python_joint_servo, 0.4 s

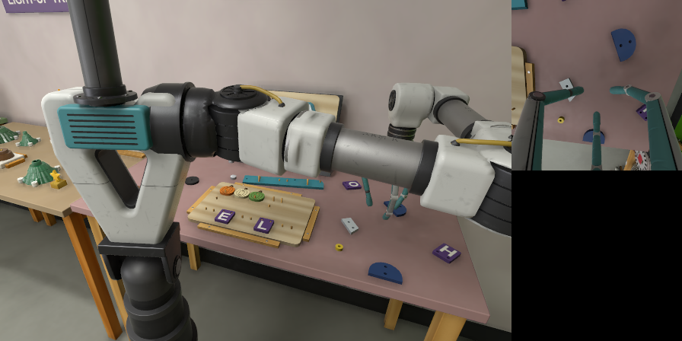R joints 102 119 -95 113 -93 92 -58, 247 -566 75, 0 1 -100, -62 -79 -1, 60, tips 0 -36 200, 31 18 199, -31 18 199. Torso joints 292. Base. Camera -443 -277 546, 88 7 -47, 7 -100 -1
arm.servo_j([1.772, 2.072, -1.653, 1.965, -1.617, 1.610, -1.011])
arm.gripper.move(0.060)
arm.move_thumb(0.000, -0.036, 0.200)
arm.move_index(0.031, 0.018, 0.199)
arm.move_middle(-0.031, 0.018, 0.199)
torso.move(0.292)
base.move(0.000, 0.000, 0.000)

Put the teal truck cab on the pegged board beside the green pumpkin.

arm.servo_j([1.772, 2.072, -1.649, 1.974, -1.618, 1.613, -1.001])
arm.move_thumb(0.000, -0.037, 0.200)
arm.move_index(0.032, 0.018, 0.200)
base.move(-0.003, -0.050, 0.021)
